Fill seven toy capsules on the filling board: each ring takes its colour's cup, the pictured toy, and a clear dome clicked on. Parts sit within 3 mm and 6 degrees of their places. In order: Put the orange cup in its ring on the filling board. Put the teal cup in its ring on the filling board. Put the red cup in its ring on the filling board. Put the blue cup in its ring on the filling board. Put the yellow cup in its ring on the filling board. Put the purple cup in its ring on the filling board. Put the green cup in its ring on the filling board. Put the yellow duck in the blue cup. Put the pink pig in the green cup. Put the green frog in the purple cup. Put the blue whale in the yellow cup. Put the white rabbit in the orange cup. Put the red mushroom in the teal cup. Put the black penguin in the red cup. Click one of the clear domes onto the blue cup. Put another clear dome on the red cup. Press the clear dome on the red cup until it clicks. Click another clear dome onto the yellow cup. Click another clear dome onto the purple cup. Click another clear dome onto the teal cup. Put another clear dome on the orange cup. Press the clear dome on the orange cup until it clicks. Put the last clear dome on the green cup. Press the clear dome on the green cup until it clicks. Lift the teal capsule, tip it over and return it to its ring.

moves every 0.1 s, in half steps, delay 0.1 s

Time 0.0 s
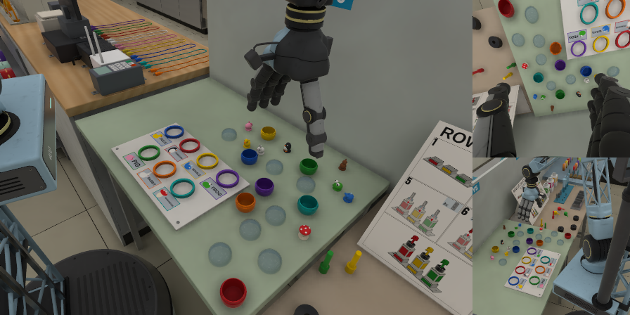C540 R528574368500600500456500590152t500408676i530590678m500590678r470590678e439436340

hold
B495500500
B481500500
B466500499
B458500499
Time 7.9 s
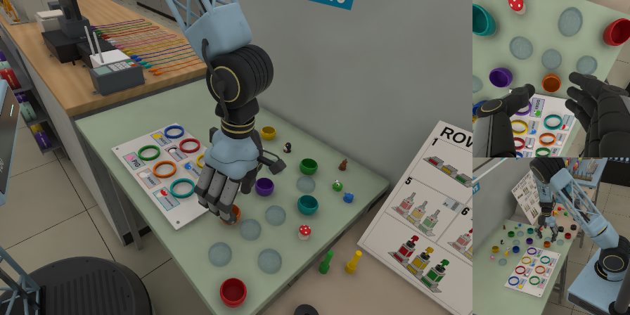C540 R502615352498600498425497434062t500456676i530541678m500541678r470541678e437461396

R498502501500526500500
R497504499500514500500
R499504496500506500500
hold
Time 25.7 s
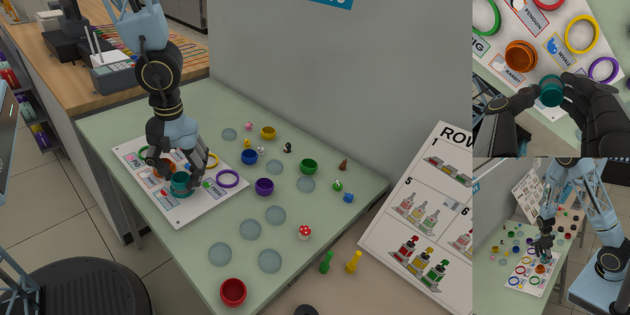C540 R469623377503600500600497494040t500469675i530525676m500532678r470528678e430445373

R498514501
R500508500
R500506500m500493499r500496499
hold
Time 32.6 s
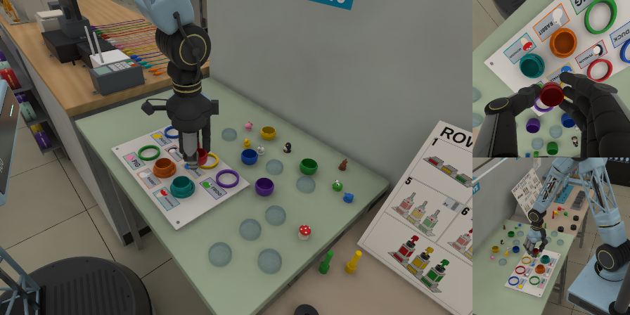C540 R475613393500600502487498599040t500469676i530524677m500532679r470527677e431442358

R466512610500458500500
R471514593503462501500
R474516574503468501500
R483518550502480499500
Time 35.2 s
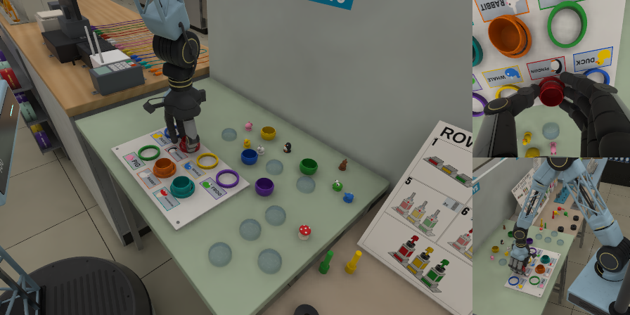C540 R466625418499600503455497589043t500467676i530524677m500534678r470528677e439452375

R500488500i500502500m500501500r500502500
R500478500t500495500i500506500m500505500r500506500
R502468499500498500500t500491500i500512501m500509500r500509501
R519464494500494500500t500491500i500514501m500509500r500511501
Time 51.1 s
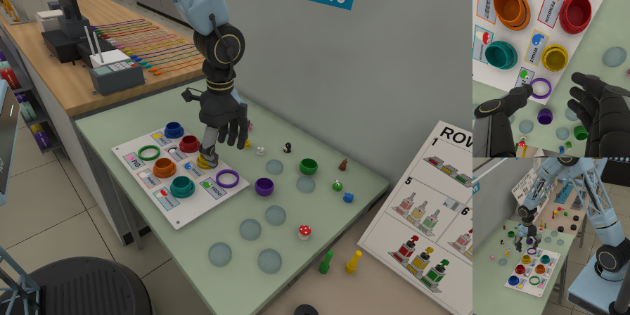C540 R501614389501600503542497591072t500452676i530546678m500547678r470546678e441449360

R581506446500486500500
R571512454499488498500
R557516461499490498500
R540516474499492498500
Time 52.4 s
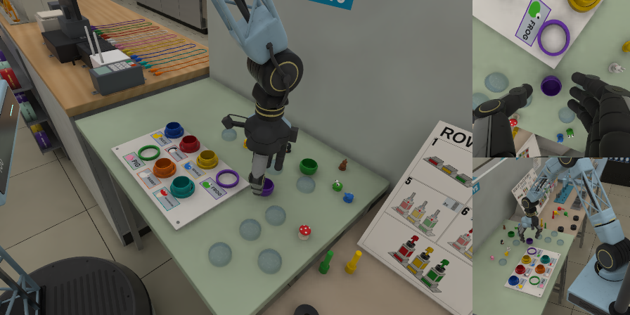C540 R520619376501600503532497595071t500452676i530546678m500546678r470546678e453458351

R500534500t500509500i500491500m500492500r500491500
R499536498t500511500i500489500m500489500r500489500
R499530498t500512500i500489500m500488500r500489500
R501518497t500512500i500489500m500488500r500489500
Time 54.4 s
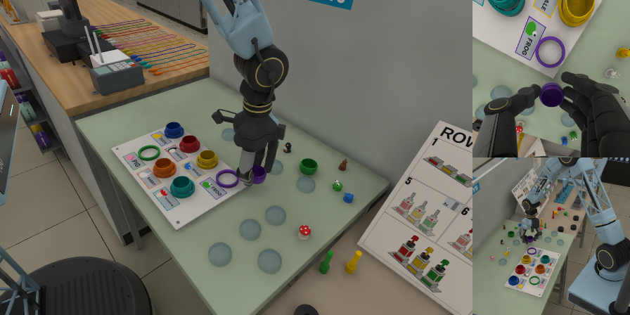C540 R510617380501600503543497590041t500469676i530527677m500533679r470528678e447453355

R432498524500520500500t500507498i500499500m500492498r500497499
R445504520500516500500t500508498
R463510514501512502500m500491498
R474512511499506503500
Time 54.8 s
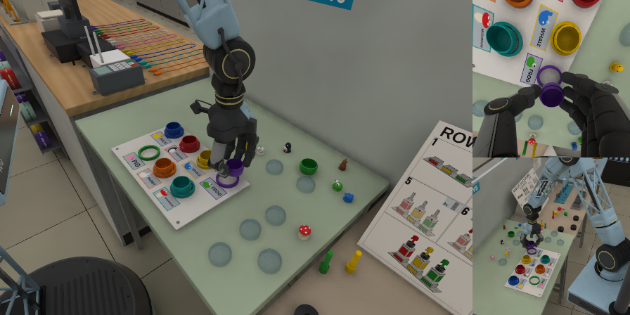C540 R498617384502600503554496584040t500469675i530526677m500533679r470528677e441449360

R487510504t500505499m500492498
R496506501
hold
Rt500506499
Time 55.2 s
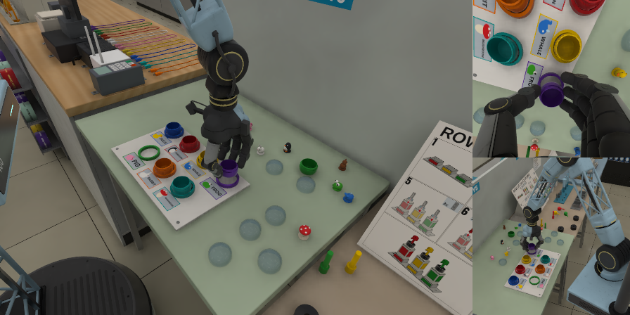C540 R496619385501600502554498584041t500468676i530526677m500532678r470528677e441450361

hold
hold
R498514501
R494528502
R494530502500502500500
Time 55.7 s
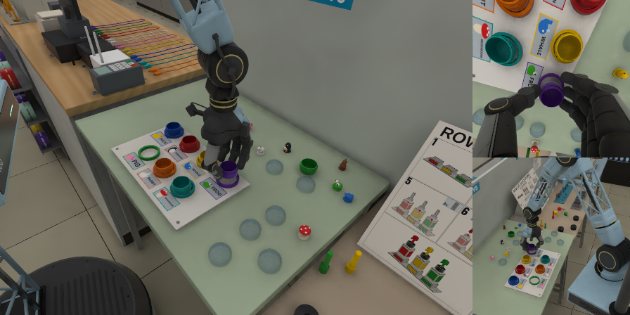C540 R496622385501600502554498584040t500468676i530526677m500532678r470528677e443452362

R498522501
R499514498
R500508500
R499506498
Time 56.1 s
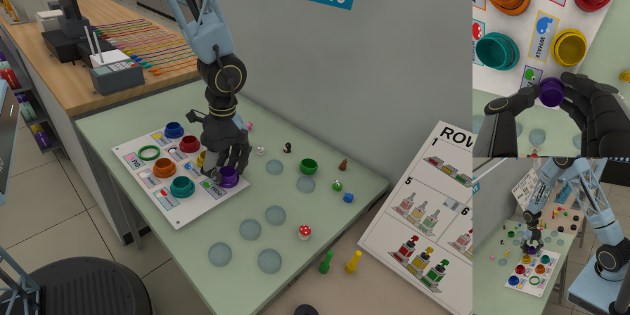C540 R495625385502600502555497584040t500468676i530526677m500532678r470528677e445453363

R499506498500500500500t500508498i500499500m500493499
Rt500509497r500497499
hold
R500504500m500492499r500496499
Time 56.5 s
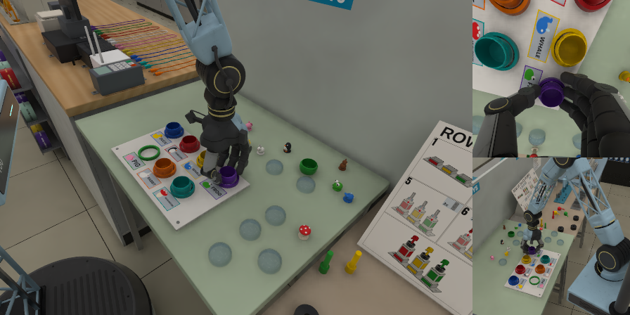C540 R495625385502600503555496584040t500469676i530525677m500532678r470528677e445453363

R500498500t500509498
R500492500
R502492499t500507499r500497500
R506496498t500505499i500501500r500498500
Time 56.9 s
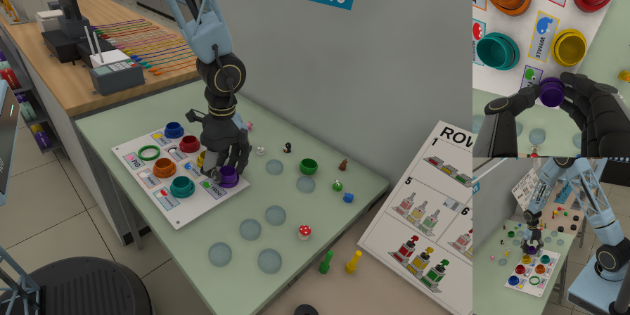C540 R496624385502600502555497584040t500469676i530525677m500533678r470528678e445453363

R506504498
R502508499r500497499
R500508500
R500506500
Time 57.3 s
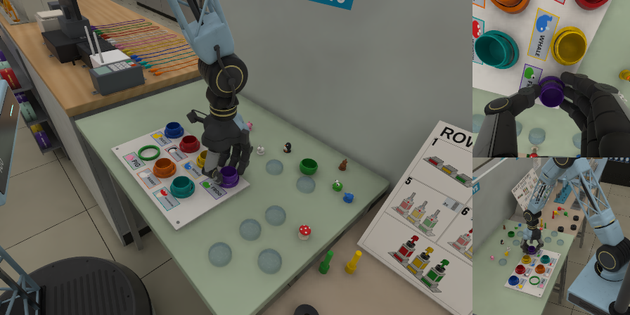C540 R496625385502600502555497584040t500468676i530526677m500532678r470527677e446454363

hold
Rt500508498i500499500
Rt500509498r500497500
Ri500498499m500491498
Rt500507499i500499500m500493499r500498500
Rt500502500i500501500m500498500r500499500
R502502499t500499500m500501500r500501500
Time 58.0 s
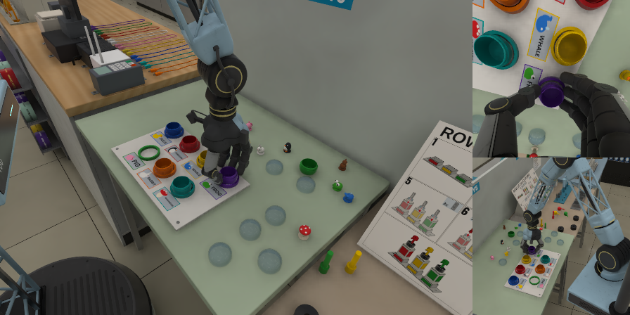C540 R496625385502600502555497584041t500468676i530524677m500533678r470527677e446454363

Ri500502500
R502500499t500499500i500502500m500501500r500501500
R500496500t500499500i500502500m500501500r500502500
R500490500t500497500i500504500m500503500r500504500
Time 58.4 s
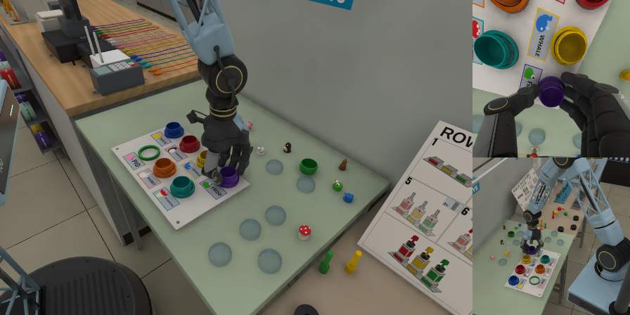C540 R496625385502600502555497584044t500467676i530527677m500534679r470529677e445453363

R500478500t500493499i500509500m500507499r500507500
R503466501t500490500i500513501m500509500r500510501
R518462505500506500500t500489500i500514501m500510500r500512501
R539462509500512500500t500490500i500512501m500509500r500512501
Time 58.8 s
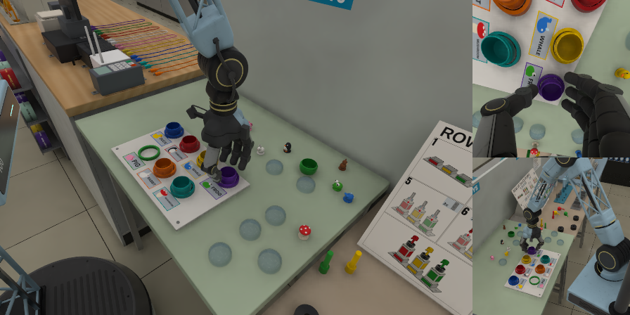C540 R498619385502600502556497583061t500458676i530539678m500543678r470538678e442450362

R566470514500520500500m500505500r500508500
R588476518500526500500i500504500m500502500
R600486522500526500500m500499500
R602492522500524500500m500499500
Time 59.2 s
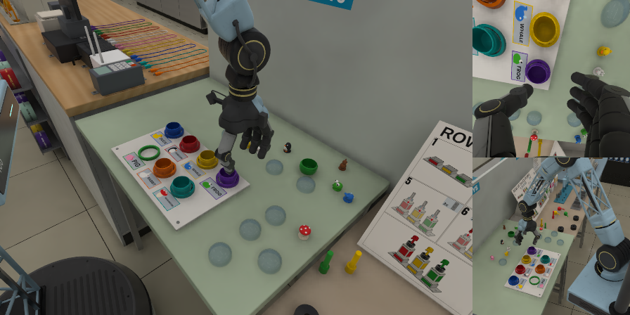C540 R515613389502600502570497572072t500452676i530546678m500547678r470546678e445454364

R600496522500524500500
R600500522499526498500
R600506522499526498500
R596512523501524497500
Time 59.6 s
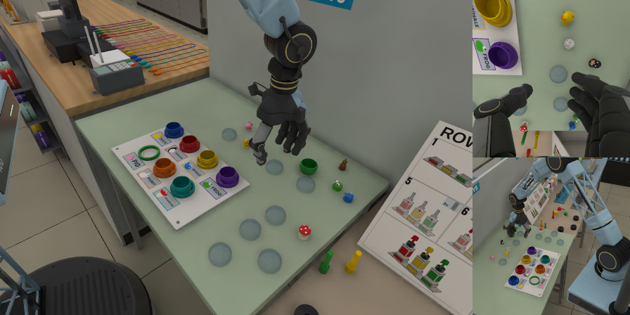C540 R534613393502600501581498559072t500452676i530546678m500547678r470546678e455465370

R583516517501520497500
R568518514501516497500
R545518510499512498500
R529520505499506498500
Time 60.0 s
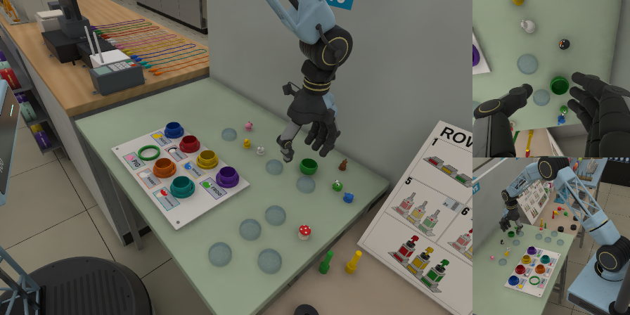C540 R551616397502600501588498547072t500452676i530546678m500547678r470546678e463476374

R513514502
R504508501
hold
hold
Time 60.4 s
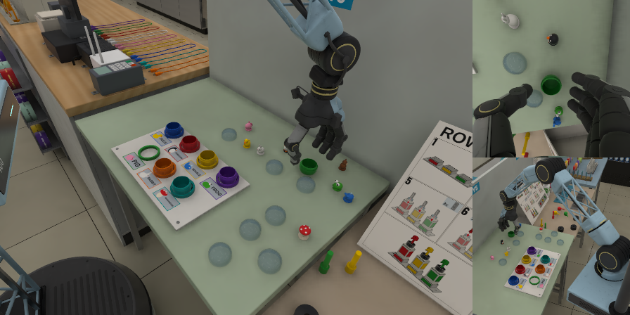C540 R554619398503600501589497545072t500452676i530546678m500547678r470546678e464478374

hold
R498518501t500502500i500498500m500498500r500498500
R499536503t500505500i500495500m500495500r500495500
R499540503t500509500i500491500m500491500r500491500
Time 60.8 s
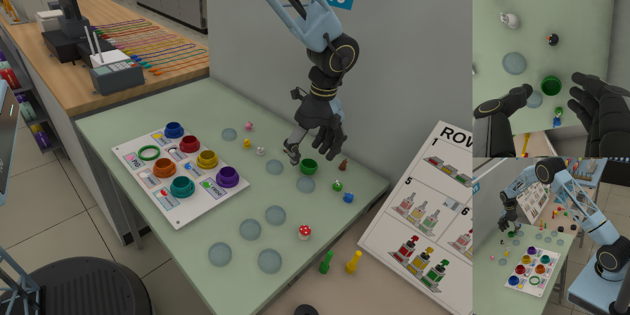C540 R553623398503600501589497546069t500453676i530545678m500545678r470545678e466480375

R499528503t500511500i500489500m500489500r500489500
R498516501t500512500i500488500m500489500r500488500
R500510500t500512500i500488500m500489500r500488500
Rt500501500i500499500m500499500r500499500
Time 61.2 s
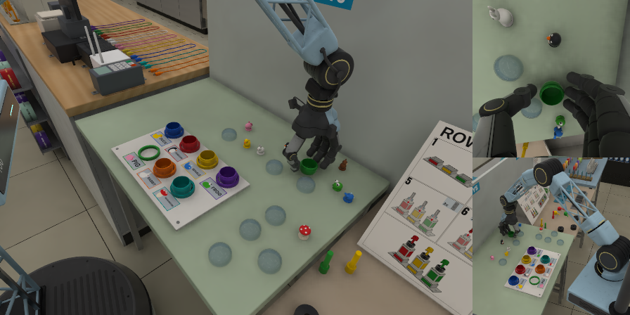C540 R553627398503600501589497546047t500464676i530533678m500534678r470533678e467482375

R500500500t500504499i500498499m500497499r500498499
Rt500507498i500498499m500495499r500498499
Rt500511498i500494499m500493499r500494499
Rt500509498m500493499
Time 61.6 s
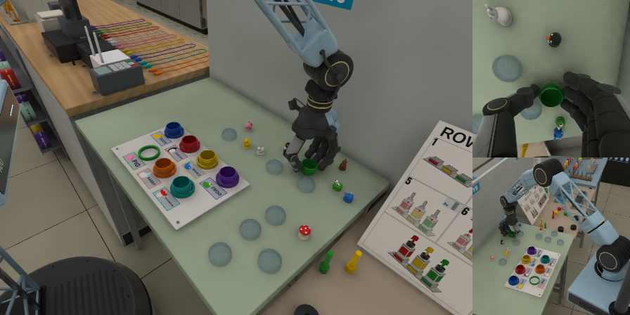C540 R553627398503600501589497546041t500468675i530528678m500533678r470529677e467482375

Rt500508498i500496499m500491498
Rt500505499i500499500m500491498
R500494500
R498484501m500492498
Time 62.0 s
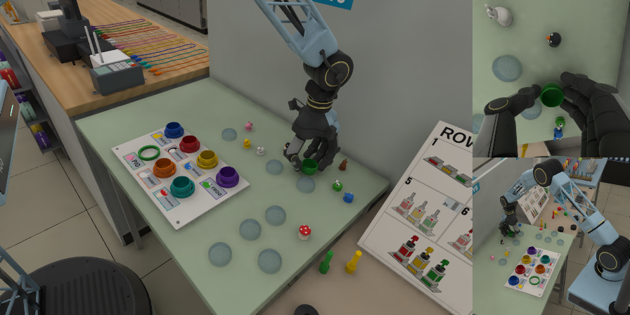C540 R553627398503600501589497546040t500469676i530525677m500532679r470529678e467482375

R490468501
R475458502
R449456506
R421464509
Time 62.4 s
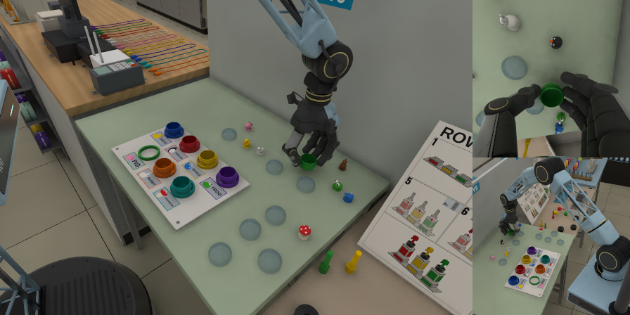C540 R550620399503600501589497545040t500469676i530526677m500532678r470528678e461474375

R403472513
R396478511
R394482511t500507498
R394486511t500506499
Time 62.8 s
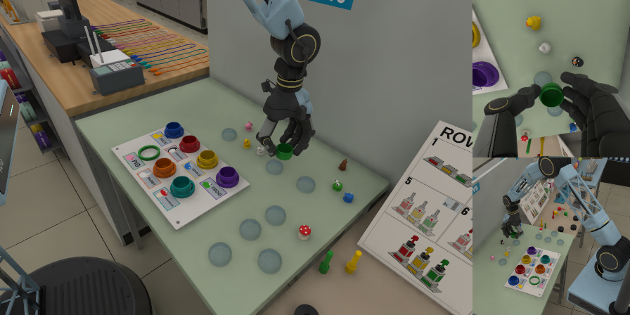C540 R529615401504600501589496546040t500468676i530526677m500532678r470528678e449460376

R393490514
R393492514
R393494514
R394496511
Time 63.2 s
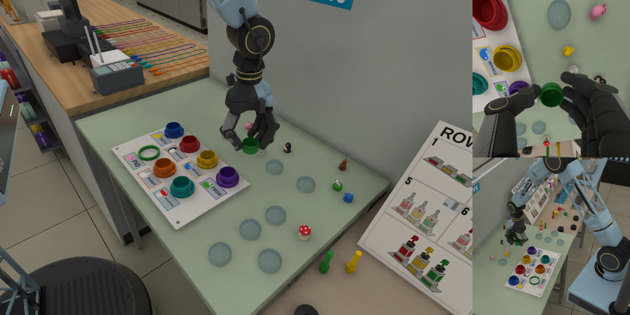C540 R503612404504600501589496546040t500468676i530526677m500532678r470528678e436451377

R394498511t500507498i500499500
R392498512t500506498
R392500512
R394502511
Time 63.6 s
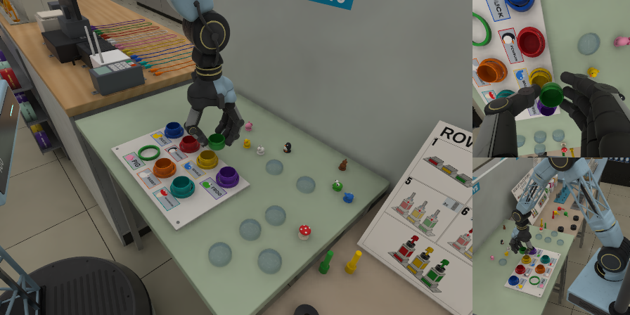C540 R479612406504600501589496546040t500468676i530525677m500532678r470528678e424444379

R395504513i500501500
R395506513501502502500
R394510511
R396512511
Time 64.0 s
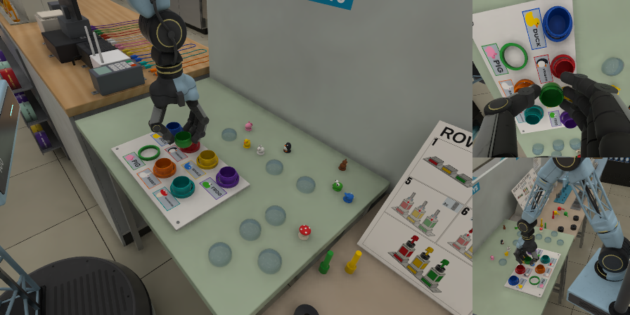C540 R459613409503600501589496545040t500468676i530526677m500532678r470528678e414439382

R411514510
R429516508
R449518506
R468516504
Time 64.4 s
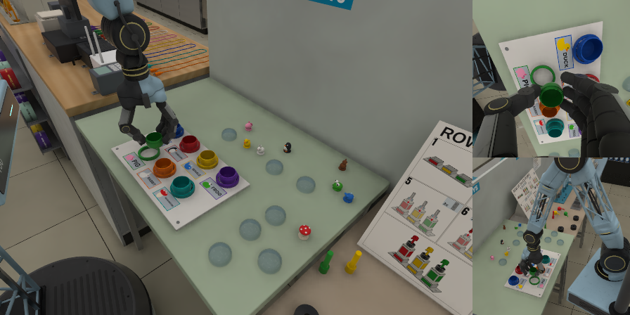C540 R441617411503600501589496545040t500468676i530526677m500532678r470528678e408439387

R484512501
R494508500
hold
hold
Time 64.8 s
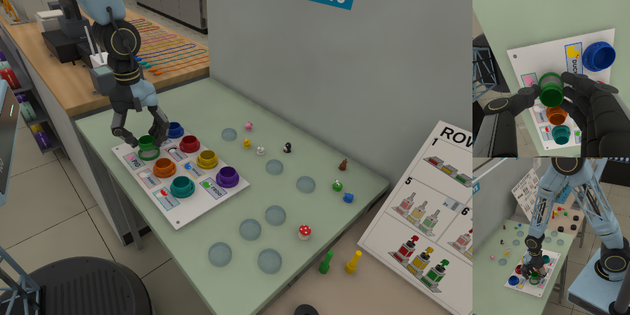C540 R438619411503600501589497545040t500468676i530526677m500532678r470528678e409440388

R500500500
hold
R500502500
R499514503
R499526504
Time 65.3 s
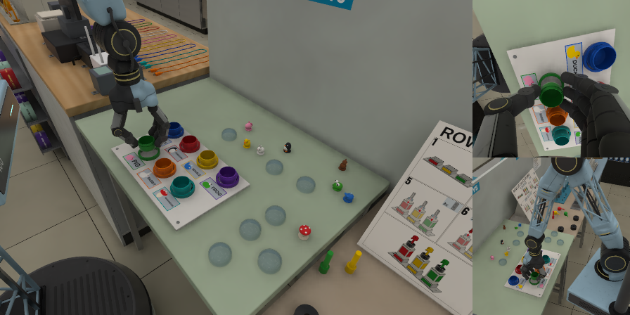C540 R438620411503600501589497545040t500468676i530526677m500532678r470528678e410441389

R499530504
R499524503
R497514499
R500508500
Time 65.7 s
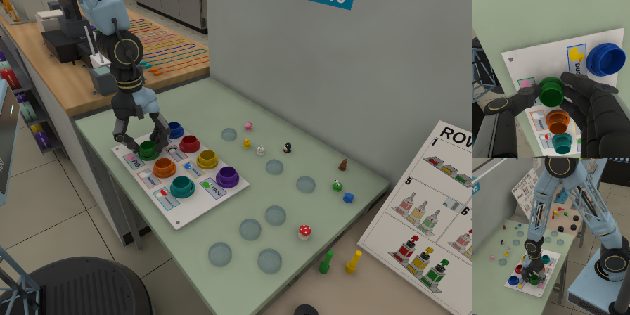C540 R438625412503600501589497545040t500468676i530526677m500532678r470528678e413444393

Rt500507498i500499500m500493499
Rt500508498r500497499
Rt500509497i500498499r500496499
hold
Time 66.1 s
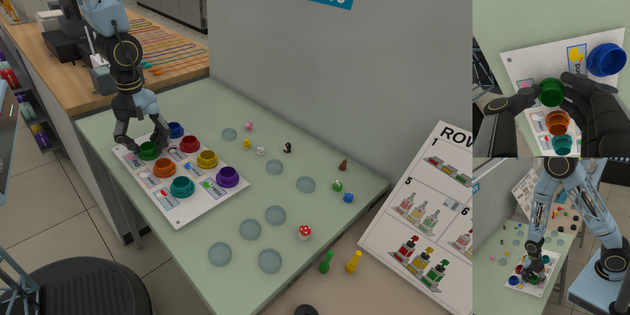C540 R438625412504600502589496545040t500468676i530525677m500531678r470528677e413444393

Rt500507499i500499500m500495500r500497500
R500502500t500502500i500501501m500498500r500499500
Rt500499500m500501500r500501500
R500500500t500499500i500502500
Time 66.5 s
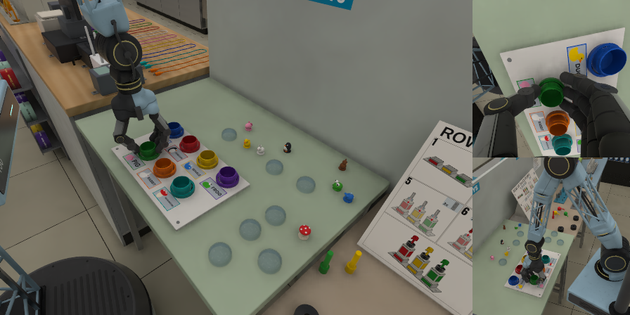C540 R438625412503600502589496545041t500468676i530525677m500532678r470528678e413444393

Rt500499500i500502500r500502500
R500494500t500499500i500502500m500501500
R500488500t500497500i500504500m500503500r500504500
R499478498t500493500i500509500m500508500r500508500
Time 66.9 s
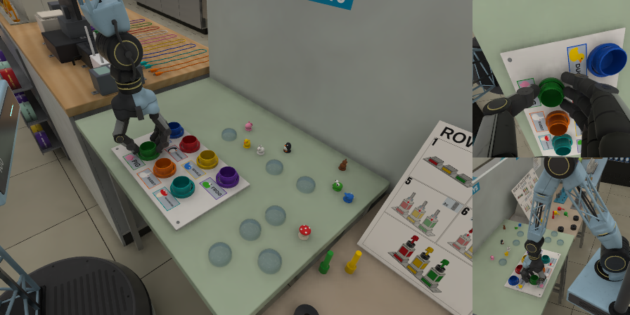C540 R438625412503600501589497545044t500466676i530527677m500533678r470529677e412443392

R500468500t500490500i500513500m500510500r500511500
R500468500t500489500i500515500m500511500r500512500
R500472500t500490500i500512500m500509500r500510500
R500476500m500505500
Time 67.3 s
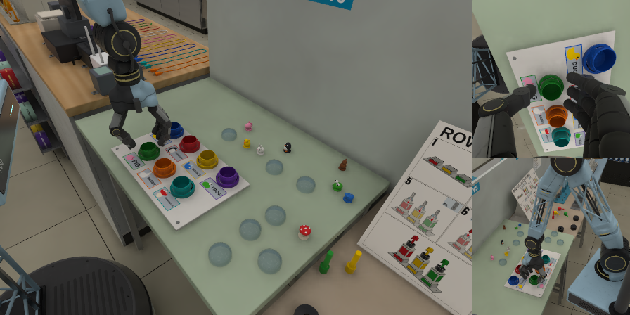C540 R437618412503600501589497545067t500455676i530543678m500545678r470543678e407439388

R500478500m500501500
R499484498
R500490500
hold
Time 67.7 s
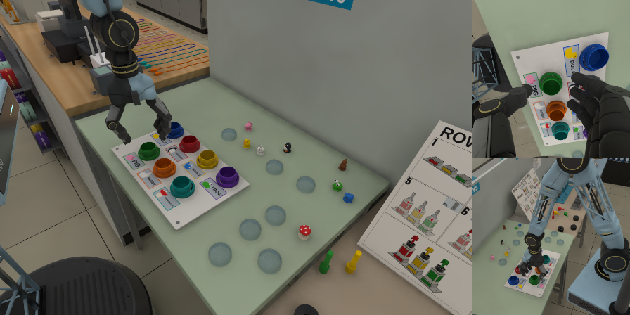C540 R437614412503600501589497545072t500451676i530546677m500547678r470546678e404437385

R500500500
hold
hold
Ri500502501r500502501
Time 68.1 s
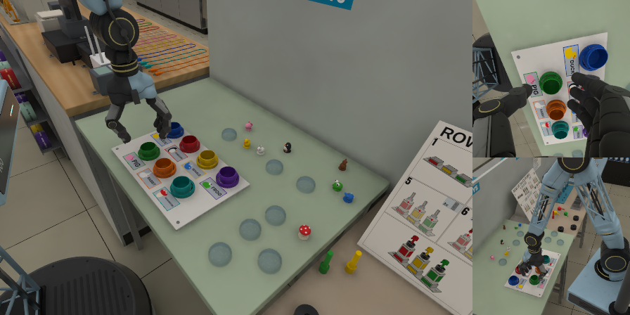C540 R437614412503600501589497545072t500451676i530546678m500547678r470546678e404437385

Rt500493502i500513502m500506502r500513502
Rt500481504i500535501m500521503r500535501
Rt500465502i500557491m500529502r500557491
Rt500463498i500553486m500536498r500553486
Rt500476497i500539482r500539482
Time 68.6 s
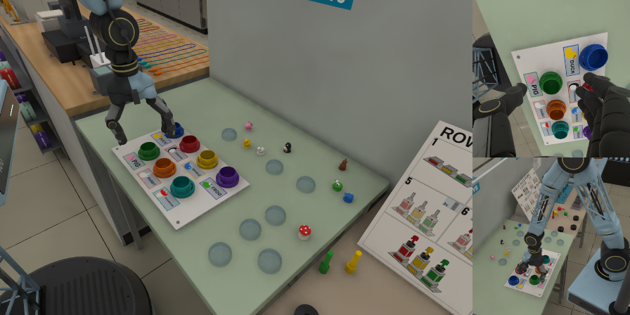C540 R437614412503600501589497545120t500427680i530591676m500570681r470591676e404437385

hold
Rt500492498i500513490r500513490
Rt500495499i500508494r500508494
R502498499500498500500t500500499i500506495m500499500r500506495
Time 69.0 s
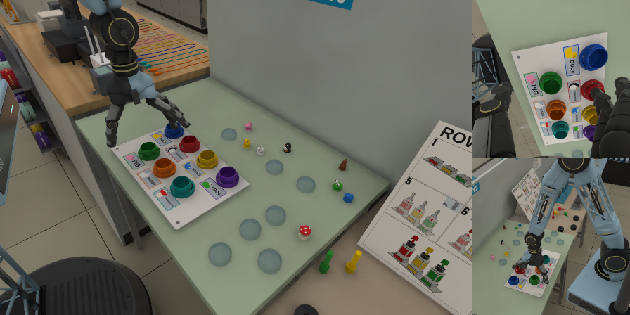C540 R437614412503600501589497545152t500408676i530621660m500590678r470620660e404437385

R504492501500496500500t500506500m500495500
R509486501500492500500t500509499i500501499m500492500r500501499
R520482502498484501500t500510499m500490500
R531482505497474499500t500510499m500490499
